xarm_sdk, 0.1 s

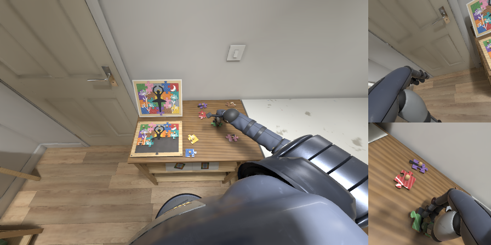R 455 -436 38, 0 0 -100, 87 -50 0, 6, tips 15 37 124, 24 57 125, 6 59 125, -10 40 65, -22 39 59. L 351 356 386, 0 0 -100, -100 0 0, 96, tips 15 12 123, 21 -106 124, 4 -106 125, -13 -107 122, -28 -104 102. Base. Head -26 54. Camera 116 -32 698, 53 -26 -81, -44 -90 0
right.set_servo_cartesian([454.8, -435.6, 37.9, 180.0, -0.2, 60.2])
right.set_gripper_position(57)
right.move_thumb(14.9, 36.7, 124.2)
right.move_index(24.3, 57.4, 125.2)
right.move_middle(6.2, 59.1, 125.4)
right.move_ring(-10.2, 39.9, 64.9)
right.move_little(-21.7, 39.4, 58.5)
left.set_servo_cartesian([350.9, 355.5, 385.5, 180.0, 0.0, -90.0])
left.set_gripper_position(850)
left.move_thumb(15.0, 12.0, 123.1)
left.move_index(21.1, -105.7, 124.2)
left.move_middle(4.0, -106.2, 125.3)
left.move_ring(-12.5, -106.9, 121.5)
left.move_little(-28.1, -104.4, 102.2)
base.move(0.0, 0.0, 0.0)
head.move(-25.9, 54.0)

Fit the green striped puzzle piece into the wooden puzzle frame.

right.set_servo_cartesian([454.2, -435.5, 57.1, 180.0, -0.1, 60.2])
right.set_gripper_position(26)
right.move_thumb(14.9, 39.3, 123.4)
right.move_index(24.0, 56.5, 124.8)
right.move_middle(6.2, 57.8, 124.8)
right.move_ring(-10.2, 40.0, 64.8)
right.move_little(-21.4, 39.4, 58.4)
left.set_servo_cartesian([350.9, 355.7, 385.4, 180.0, 0.0, -90.0])
base.move(0.0, -0.1, 0.0)
